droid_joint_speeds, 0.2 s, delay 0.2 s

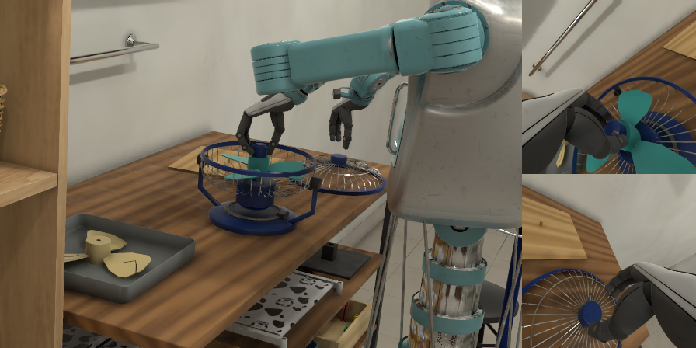R joints 58 87 -90 121 -153 69 -67, 356 -489 109, 0 0 -100, 57 -82 0, 60, tips 15 9 124, 21 84 125, 4 84 125. L joints 79 0 -97 95 38 -97 106, 446 -59 166, 0 1 -100, -98 -18 -1, 24, tips 23 -26 124, 20 -67 125, 4 -63 124. Torso joints 341. Base. Camera -67 1688 642, 27 -92 -28, -95 -30 9

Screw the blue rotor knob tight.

[-0.12, -0.16, -0.06, -0.19, -0.15, -0.09, 0.14, 0.38, 0.000, 0.000, 0.000, 0.000, 0.000, 0.000, 0.000, 0.000, 0.000, 0.10, 0.02, 0.14, 0.10, 0.11, -0.13, -0.05, 0.68, -0.003, 0.021, 0.002, 0.001, -0.019, 0.001, -0.001, -0.023, 0.002, 0.000, 0.000, 0.000, 0.00]
